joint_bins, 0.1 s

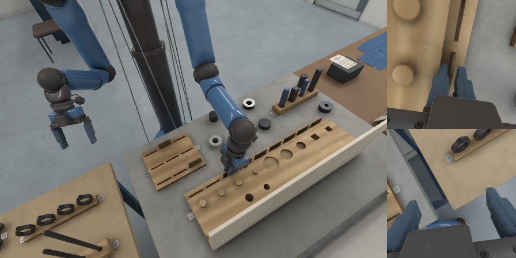R joints 11 -12 142 6 -100 -9, 416 -261 205, 50 0 -87, 0 -100 0, 94. L joints 9 19 81 10 -97 -78, 557 256 48, 6 -16 -98, -94 -34 0, 13. Torso joints 781. Base. Camera 886 148 760, -62 0 -79, 15 98 -11

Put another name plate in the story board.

128 128 128 128 128 128 255 128 128 128 128 128 128 49 128 128 128 128
